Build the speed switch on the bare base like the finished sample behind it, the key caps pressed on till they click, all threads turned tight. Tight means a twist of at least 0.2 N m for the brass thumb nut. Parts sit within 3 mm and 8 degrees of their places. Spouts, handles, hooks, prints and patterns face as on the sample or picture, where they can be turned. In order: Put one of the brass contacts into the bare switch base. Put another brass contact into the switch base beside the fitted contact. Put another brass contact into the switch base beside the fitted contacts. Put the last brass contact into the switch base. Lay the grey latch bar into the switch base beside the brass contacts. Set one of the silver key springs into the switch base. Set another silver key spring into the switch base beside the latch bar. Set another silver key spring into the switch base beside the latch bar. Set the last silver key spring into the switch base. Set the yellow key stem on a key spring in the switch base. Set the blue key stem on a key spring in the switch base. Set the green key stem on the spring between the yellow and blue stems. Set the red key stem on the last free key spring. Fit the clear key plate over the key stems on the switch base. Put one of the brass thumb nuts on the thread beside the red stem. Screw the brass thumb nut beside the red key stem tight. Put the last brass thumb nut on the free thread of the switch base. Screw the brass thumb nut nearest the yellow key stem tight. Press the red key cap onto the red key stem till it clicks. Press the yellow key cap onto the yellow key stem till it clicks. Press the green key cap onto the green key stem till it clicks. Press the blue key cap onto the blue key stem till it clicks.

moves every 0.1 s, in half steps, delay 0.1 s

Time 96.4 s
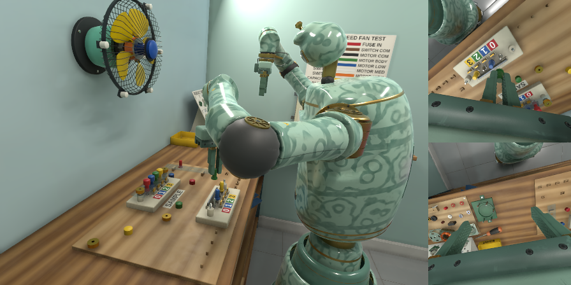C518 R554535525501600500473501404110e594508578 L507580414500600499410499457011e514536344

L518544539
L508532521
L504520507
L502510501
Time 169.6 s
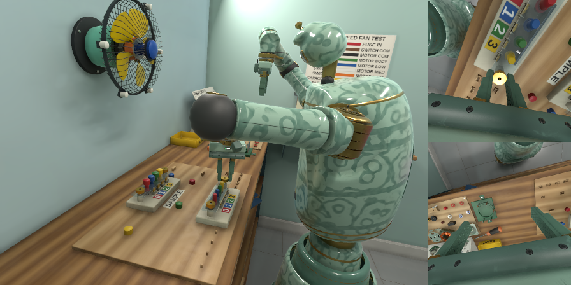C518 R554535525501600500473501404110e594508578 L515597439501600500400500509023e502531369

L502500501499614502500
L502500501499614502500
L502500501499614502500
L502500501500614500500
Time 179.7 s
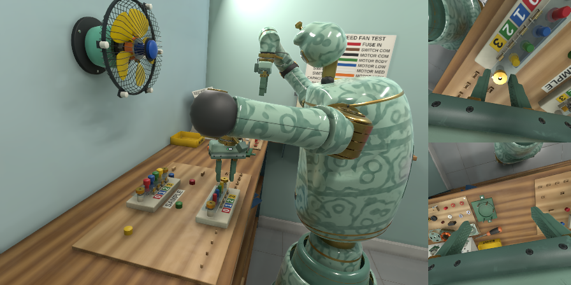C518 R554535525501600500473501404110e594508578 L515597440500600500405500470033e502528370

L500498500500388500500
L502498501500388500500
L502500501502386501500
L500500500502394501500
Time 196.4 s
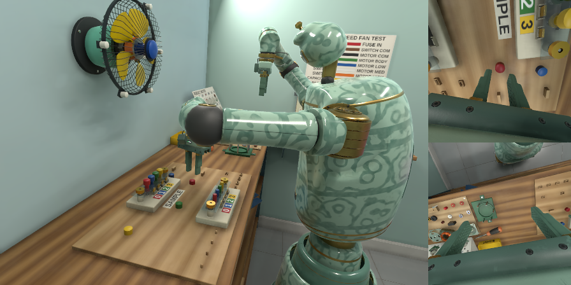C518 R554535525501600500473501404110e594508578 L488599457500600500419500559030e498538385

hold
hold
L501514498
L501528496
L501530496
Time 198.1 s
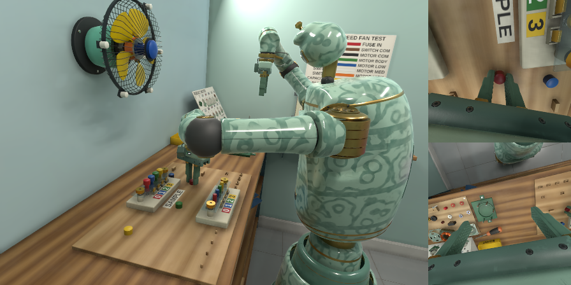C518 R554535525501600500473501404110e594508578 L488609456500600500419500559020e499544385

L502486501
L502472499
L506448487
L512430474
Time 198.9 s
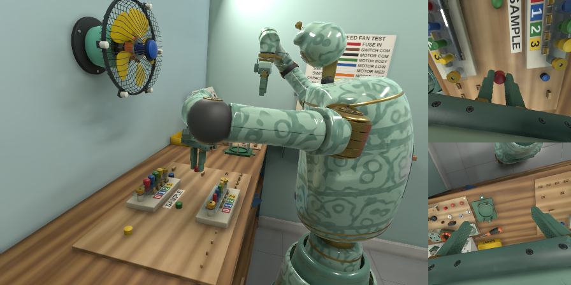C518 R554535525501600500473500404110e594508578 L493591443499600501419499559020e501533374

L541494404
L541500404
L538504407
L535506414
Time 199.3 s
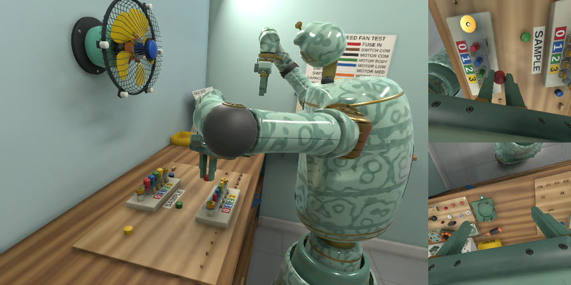C518 R554535525501600500473500404110e594508578 L502590423500600501419499559020e509532353

L527506437
L518504459
L510504480498500499500
L504504495
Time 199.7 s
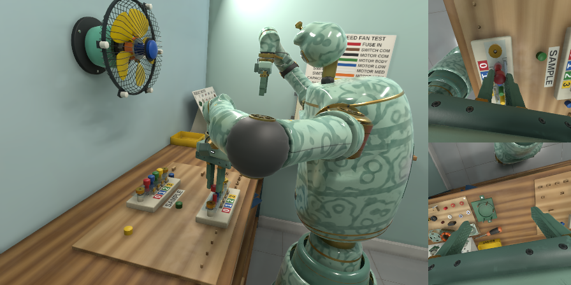C518 R554535525501600500473500404110e594508578 L507591411500600500419500559020e518534339

L500504500
hold
hold
hold
L502502499
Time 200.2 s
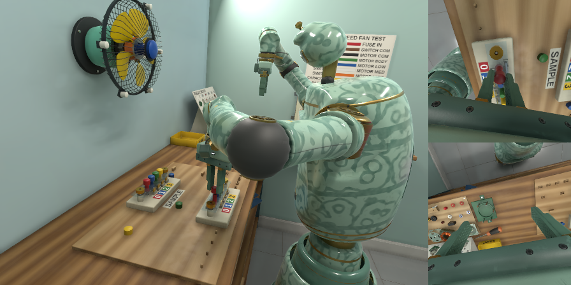C518 R554535525501600500473501404110e594508578 L507591410500600500419500559020e519534339

L502506499
L502510499500498500500
L500512500
L500514500
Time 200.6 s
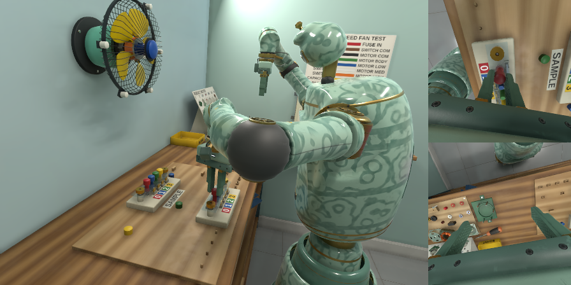C518 R554535525501600500473501404110e594508578 L507593410500600500419500558020e519535339

L500514500
L502514501
L502516501
L501518498
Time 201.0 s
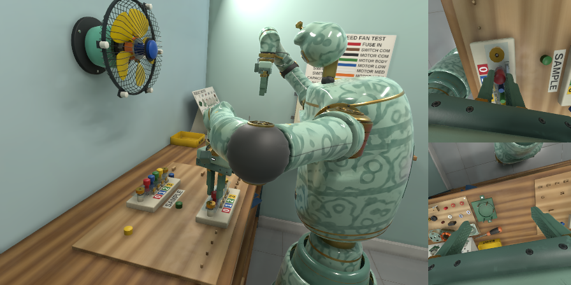C518 R554534525500600500473500404110e594508578 L507595410500600500419500558020e519536339

L501522498
hold
hold
L501510498
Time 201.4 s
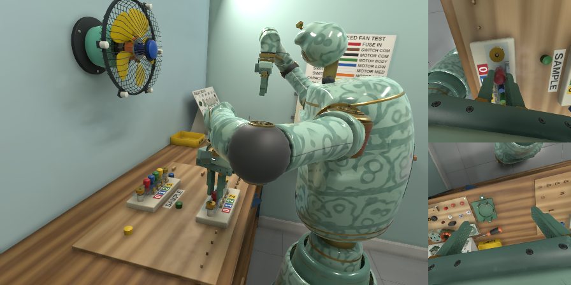C518 R555535525500600500473500404110e594508578 L507595410499600500419500558020e519536339

L501500498501500498510
L501500498
hold
hold
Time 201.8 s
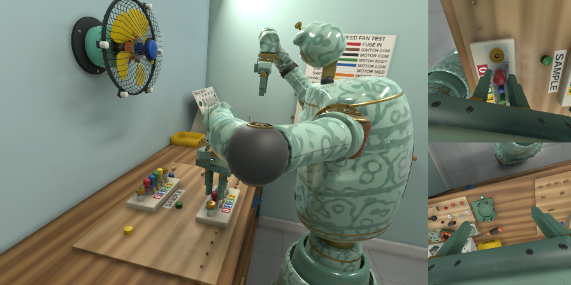C518 R554535525501600500473501404110e594508578 L507596410500600500419500558030e519536339

L500496500
L500488500
L500476500
L500466500
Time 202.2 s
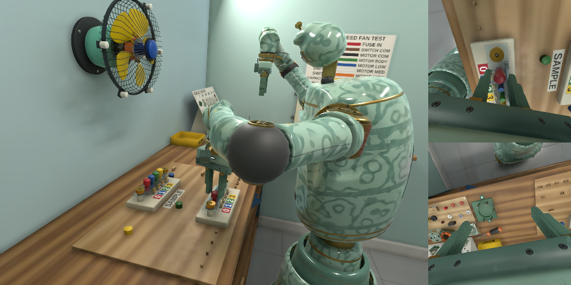C518 R554535525501600500473501404110e594508578 L507594410500600500419500558030e519536339

L497462497
L484474491
L467488484
L443496473
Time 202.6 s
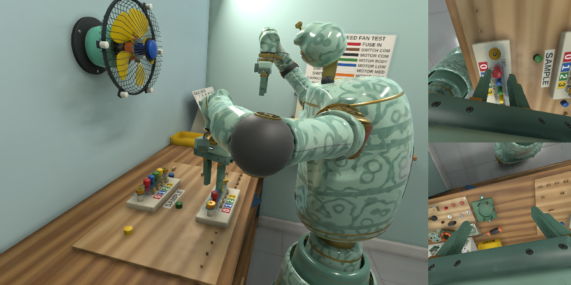C518 R554535525501600500473501404110e594508578 L504587409500600500419500558030e520533338

L427500464
L420502460
L416504459
L414510458
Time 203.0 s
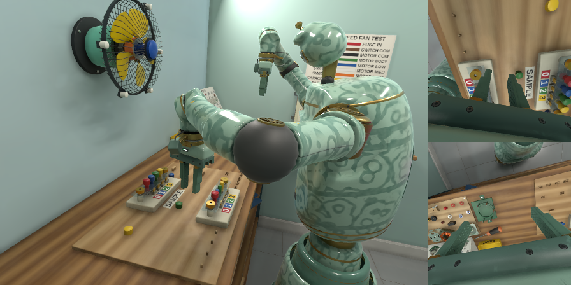C518 R554535525501600500473501404110e594508578 L488587401501600500419500558030e521534337

L414520458
L414530458
L414534458
L419534462
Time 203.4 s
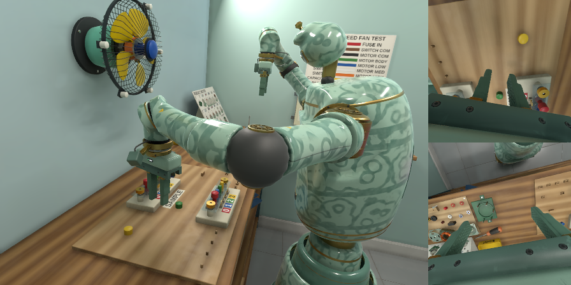C518 R554535525501600500473501404110e594508578 L469593392501600500419501558030e519537339

L428532467
L447522474
L467514484
L485508494
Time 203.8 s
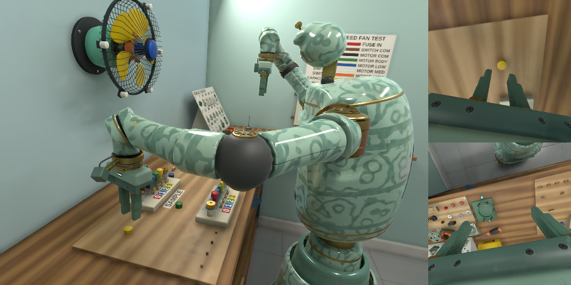C518 R554535525501600500473501404110e594508578 L455599385501600500419501558030e514541344

L496504499
L500502500
hold
hold
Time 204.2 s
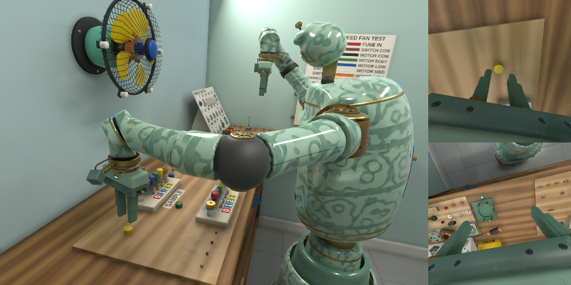C518 R554535525501600500473501404110e594508578 L454600385500600500419500558030e514542345

hold
L502514499
L505528497
L503530497
L501526498
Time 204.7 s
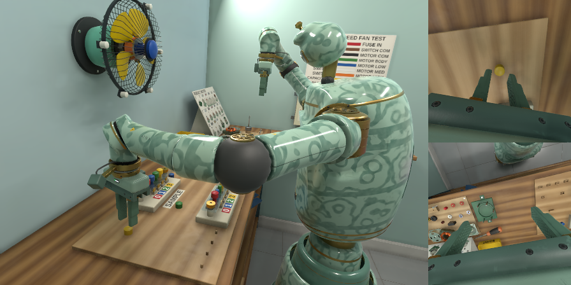C518 R554535525501600500473501404110e594508578 L454603385500600500419500558030e514543344

L500520500
L502516501
L502512501
L500506500
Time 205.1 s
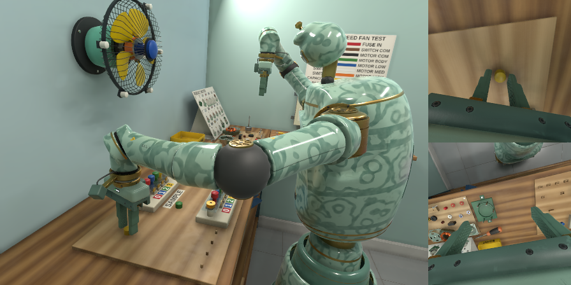C518 R554535525501600500473501404110e594508578 L454608384500600500419500558030e514546344

L500502500
hold
L500500500500500500470
hold
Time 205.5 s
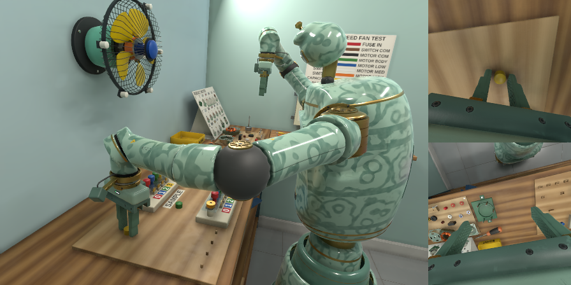C518 R554535525501600500473501404110e594508578 L454609384500600500419500558030e514546345

hold
hold
L502496501
L502486501
L502470501
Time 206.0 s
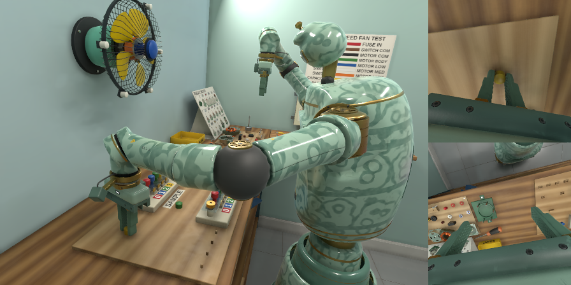C518 R554535525501600500473501404110e594508578 L454609385500600500419500558020e514546345

L512446508
L526430518
L546430534
L565440550
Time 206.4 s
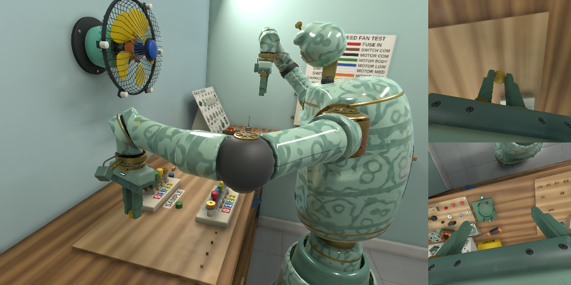C518 R554535525501600500473501404110e594508578 L458596388500600500419500558020e515542343

L576462560
L583484564e503482497
L585496564e499480502
L585500564e493488510
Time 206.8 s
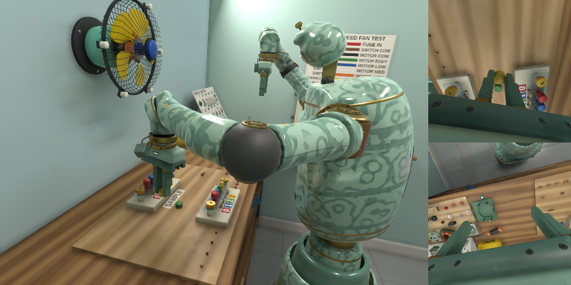C518 R554535525501600500473501404110e594508578 L475590401499600500419500558020e517537341

L585500564
L585500566
L585500566
L583502566
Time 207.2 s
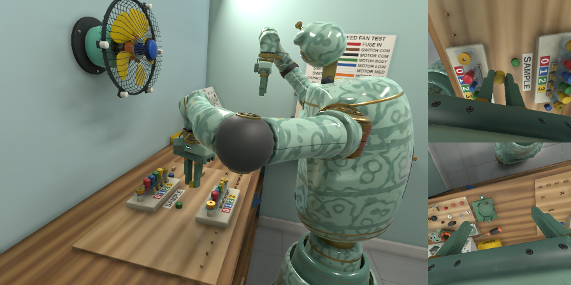C518 R554535525501600500473501404110e594508578 L493589415500600500419500558020e514534344

L580504563
L574506559
L556506543
L536504527
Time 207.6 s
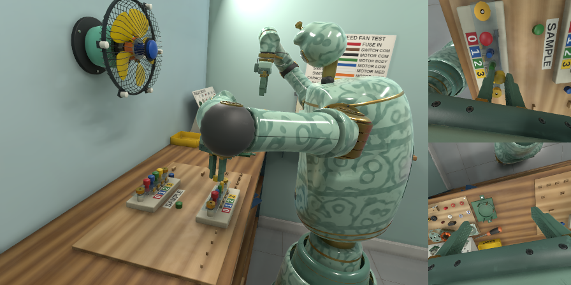C518 R554535525501600500473501404110e594508578 L509590428500600500419500558020e508532354

L517504513
L507504504
hold
hold
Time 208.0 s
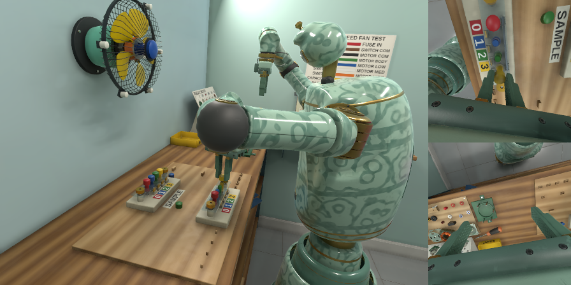C518 R554535525501600500473501404110e594508578 L513591430500600500419500558020e506531358

hold
L498504499
L498508499
L500510500500502500500
L500510500
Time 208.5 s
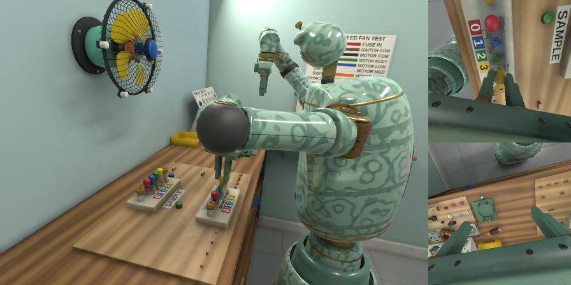C518 R554535525501600500473501404110e594508578 L512593430500600500419500558020e506532358

L500512500
L501516498
L502516499
L502516499
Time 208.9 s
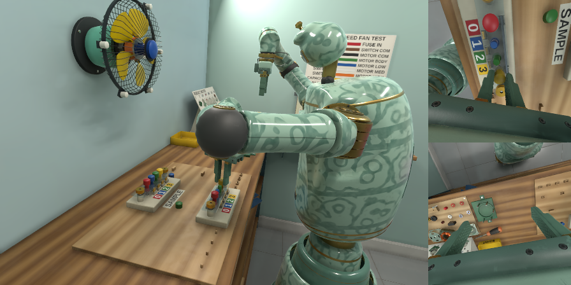C518 R554534525501600500473500404110e594508578 L512595430500600500419500559020e506534358

L500520500
L500522500
L501522498
hold
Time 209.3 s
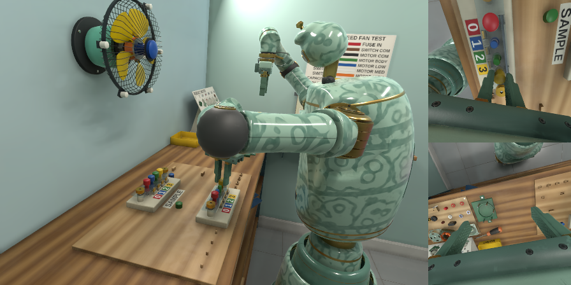C518 R555535525500600500473500404110e594508578 L512595431500600500419500559020e506534358

hold
L501512498
L501502498498500499510
L501500498
hold
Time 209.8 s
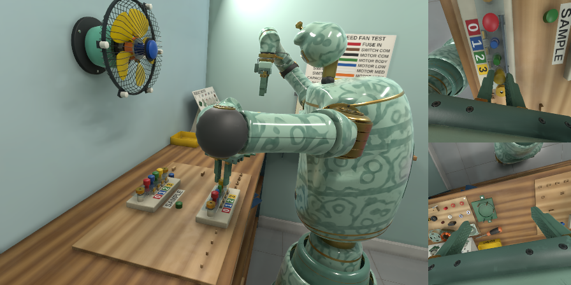C518 R554535525501600500473501404110e594508578 L512595430500600500419500559030e506534359

hold
L502496501
L500490500
L500480500
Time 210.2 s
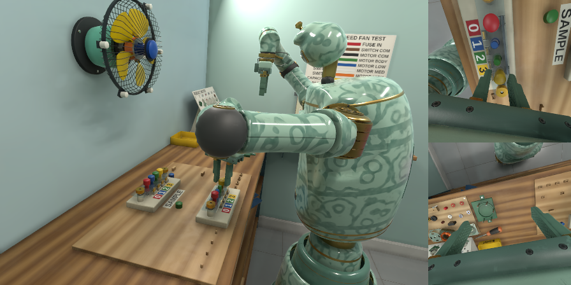C518 R554534525501600500473501404110e594508578 L513595430500600500419500559030e506534359

L500468500
L499462498
L488474492
L472490488
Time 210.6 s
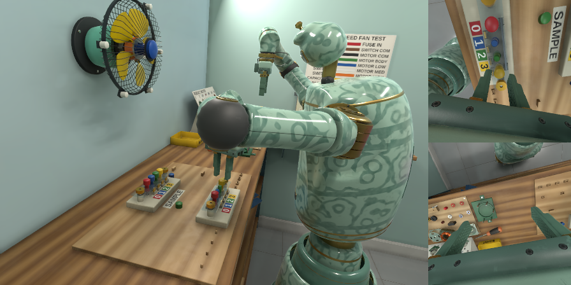C518 R554535525501600500473501404110e594508578 L512589430500600500419500559030e506530358

L450506479
L433518472
L424528467
L418536466
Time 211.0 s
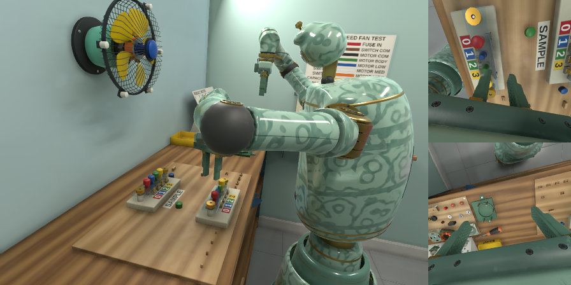C518 R554535525501600500473500404110e594508578 L502590426501600500419501559030e508532354

L422536467
L431532472
L452524480
L472514488
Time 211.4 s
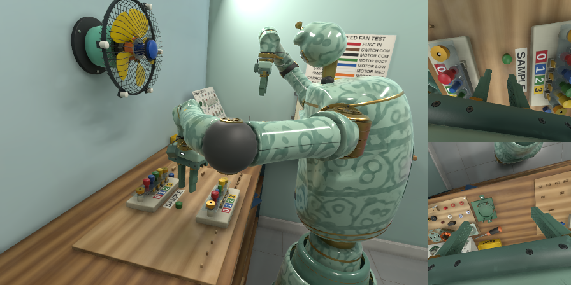C518 R554535525501600500473501404110e594508578 L485597419501600500419501559030e509538351

L487508494
L496504499
hold
hold
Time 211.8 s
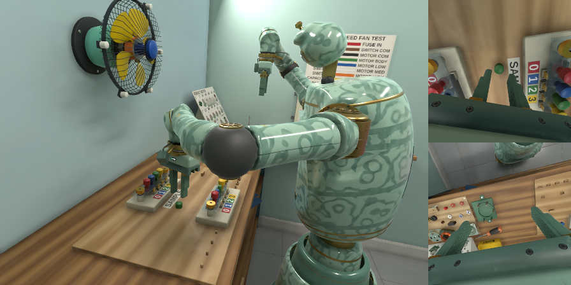C518 R554535525501600500473501404110e594508578 L481600417500600500419500559030e509540351

L502514499
L502528499
L502530499
L500526500
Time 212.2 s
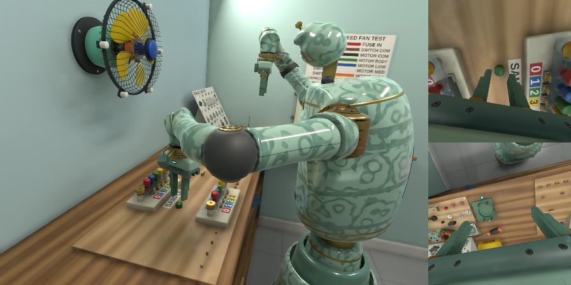C518 R554535525501600500473501404110e594508578 L481603417500600500419500559030e510542351

L502522501
L502516501
L500512500
L500506500
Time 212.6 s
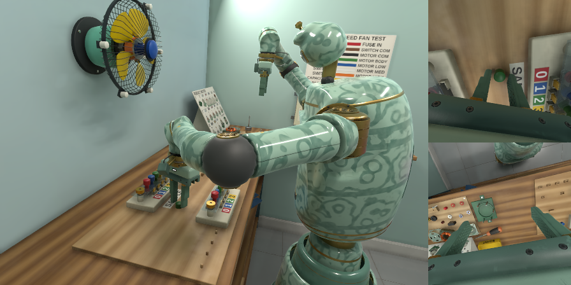C518 R554535525501600500473501404110e594508578 L481608417500600500419500559030e510545351

L502502501
hold
hold
L501498498500498500470
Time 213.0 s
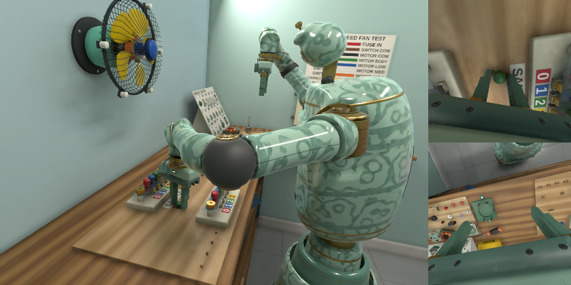C518 R554535525501600500473501404110e594508578 L481609417500600500419500559030e510545351

hold
hold
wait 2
L502490501
L508476502
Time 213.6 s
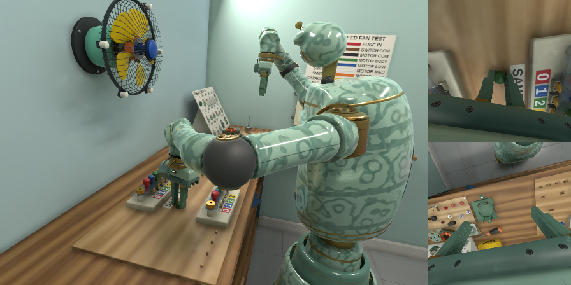C518 R554535525501600500473501404110e594508578 L481609417500600500419500558020e510545351

L522458504
L540442507
L563436514
L578440517
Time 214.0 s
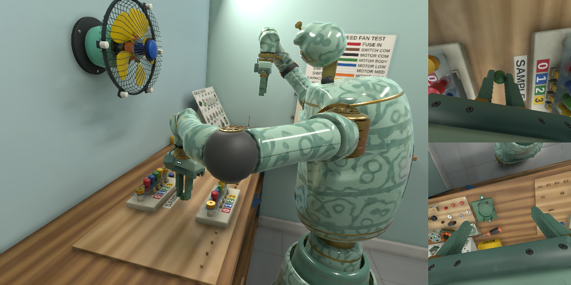C518 R554535525501600500473501404110e594508578 L486600418500600500419500558020e510540350

L584454518
L584472518
L569490514
L551502511501502498500
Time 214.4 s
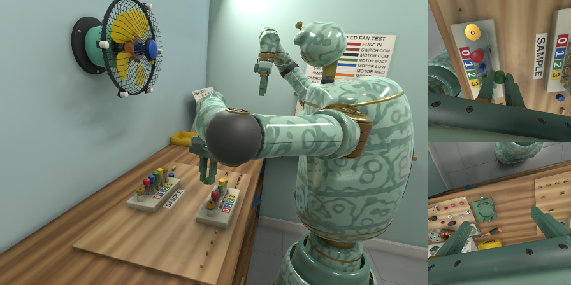C518 R554535525501600500473501404110e594508578 L503590422499600500419500558020e510533350

L529506506
L512504501
L504504501
L502504501
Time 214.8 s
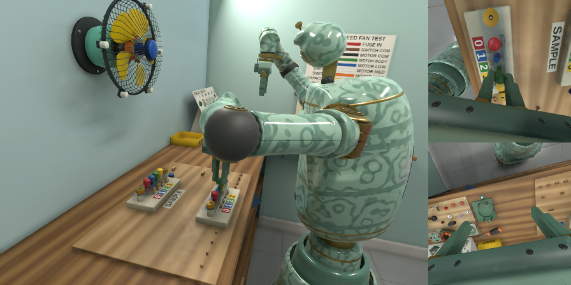C518 R554535525501600500473501404110e594508578 L510591424500600500419500559020e510533351

hold
hold
hold
L500502500500498500500
L502506501
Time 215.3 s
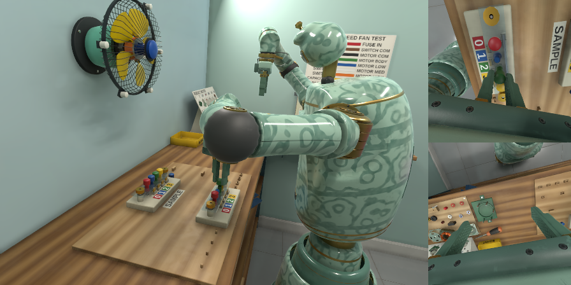C518 R554535525501600500473501404110e594508578 L511591424500600500419500559020e510533351

L502508501
L502510501
L501514498
L501518498
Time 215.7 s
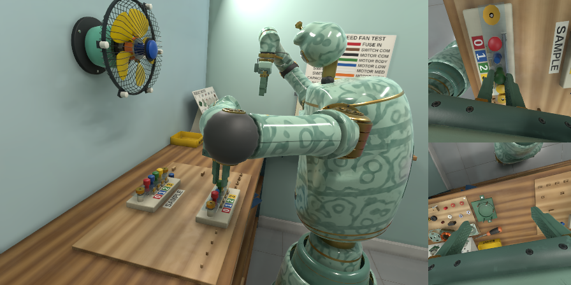C518 R554535525501600500473501404110e594508578 L511593424500600500419500558020e509534352

L500516500
L502516501
L500520500
L500522500
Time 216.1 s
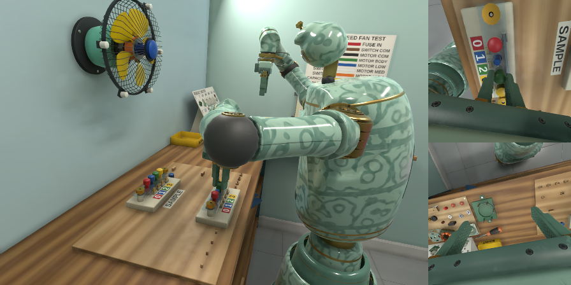C518 R554534525500600500473500404110e594508578 L511595424500600500419500558020e509536352

L501522498
hold
hold
L501510498
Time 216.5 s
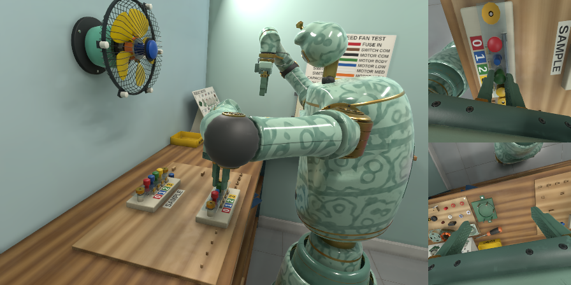C518 R555535525501600500473500404110e594508578 L511595424500600500419500558020e509536351

L501502498501500498510
L501500498
L502500499500500500500
hold
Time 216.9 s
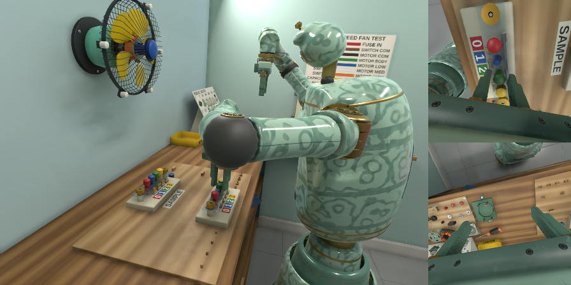C518 R554535525501600500473501404110e594508578 L511596424500600500419500558030e509536351

L500496500
L500488500
L500478500
L502472501
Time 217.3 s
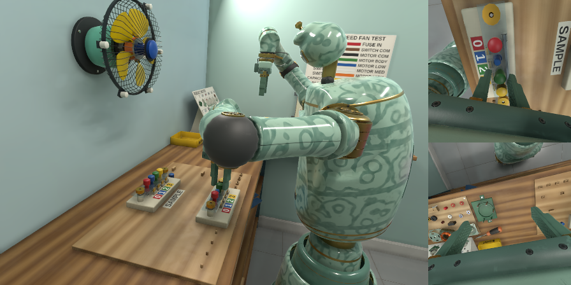C518 R554535525501600500473501404110e594508578 L511594424500600500419500558030e509535351

L499474502
L491482508500492500500
L482494518501482498500
L464498539502466499500
